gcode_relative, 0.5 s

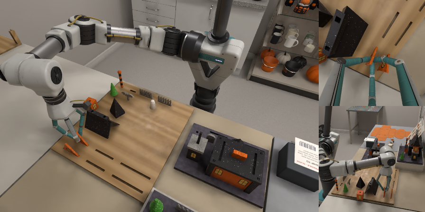R 648 -328 52, 1 0 -100, 100 0 1, 2, tips 0 -10 198, 5 4 197, -4 4 197. Base. Camera 857 118 651, -61 -30 -74, -46 89 1

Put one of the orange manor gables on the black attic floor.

G91 G1 X-6.8 Y28.3 Z47.5 A0.2 B0.0 C-4.0 S1.6
